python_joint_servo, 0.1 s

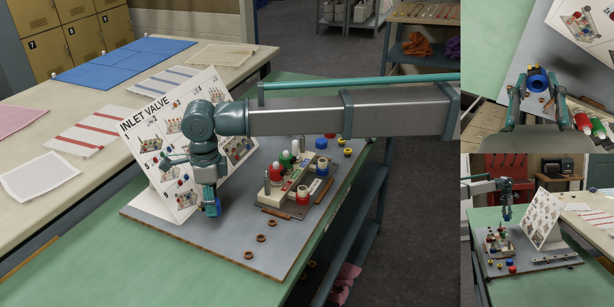R joints -28 90 168 168 0 -90 -3, 755 371 100, 0 0 -100, 51 -86 0, 38. Torso joints 632. Camera 288 939 709, 48 -69 -54, -85 -52 -9
arm.servo_j([-0.485, 1.578, 0.168, 0.168, 0.000, -1.575, -0.046])
arm.gripper.move(0.038)
torso.move(0.632)

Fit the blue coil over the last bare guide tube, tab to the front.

arm.servo_j([-0.423, 1.625, 0.149, 0.149, 0.002, -1.622, -0.631])
arm.gripper.move(0.032)
